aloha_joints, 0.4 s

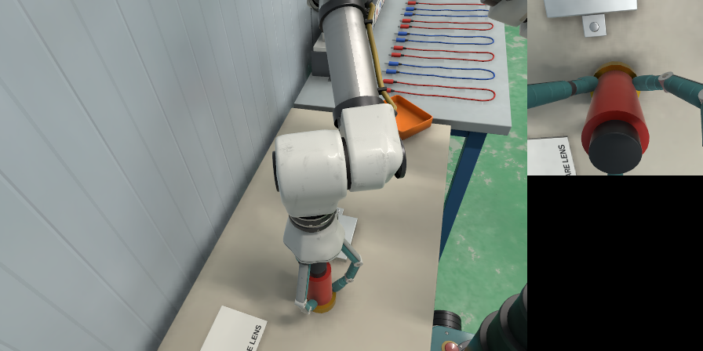R joints 116 10 -112 125 99 -63 -32, 393 94 35, 0 0 -100, -78 62 0, 39, tips 0 -26 199, 22 13 199, -22 13 199. Torso joints 313. Camera 308 371 614, 32 -63 -71, -94 -31 -15
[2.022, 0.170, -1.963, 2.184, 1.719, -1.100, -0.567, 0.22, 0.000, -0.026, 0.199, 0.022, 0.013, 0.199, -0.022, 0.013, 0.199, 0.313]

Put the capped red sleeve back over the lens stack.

[2.049, 0.183, -1.925, 2.184, 1.768, -1.127, -0.585, 0.14, 0.000, -0.016, 0.196, 0.009, 0.004, 0.195, -0.010, 0.006, 0.195, 0.313]
